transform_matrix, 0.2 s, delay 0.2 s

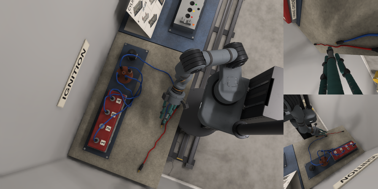R 314 220 945, 6 76 -65, 12 -65 -75, 31. Base. Camera 385 346 2286, 7 -16 -98, -95 -32 -2
matrix: 0.991 0.120 0.063 0.314 0.031 -0.651 0.759 0.220 0.132 -0.750 -0.648 0.945; gripper: 0.031
base: 0.000 0.000 0.000

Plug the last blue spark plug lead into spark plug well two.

matrix: 1.000 -0.013 0.028 0.314 -0.030 -0.638 0.770 0.219 0.008 -0.770 -0.638 0.894
